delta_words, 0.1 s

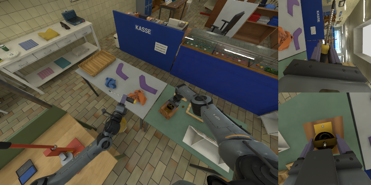R 330 912 386, -19 96 -18, -67 0 74, 74. L -104 569 308, 22 12 97, 33 -94 4, 27. Base. Camera 1057, 0 85 53, 100 0 0

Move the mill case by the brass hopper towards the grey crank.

R right 1 away 1 tipaway 0 open 16 L right 0 close 27 B500500500
